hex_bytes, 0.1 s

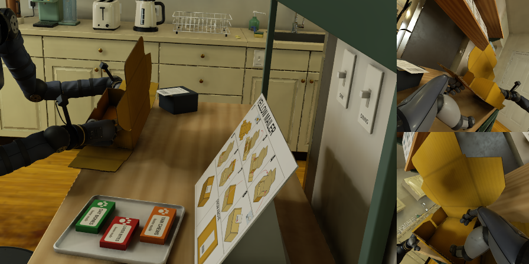R -254 494 1338, -1 23 97, 99 -10 3, 56, tips 21 11 124, 24 82 125, 9 83 125, -10 40 64, -21 39 58. L -261 503 1624, -14 28 -95, -87 42 26, 66, tips 15 -6 124, 21 -87 125, 4 -87 125, -12 -88 122, -28 -90 109. Base. Camera 1425, 2 35 94, 100 -5 0

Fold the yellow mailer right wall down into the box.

8008008008008008006DC8008008008008008008008008008008008008008008008008008008008008004FB800800800800800800800800800800800800800800800800800800
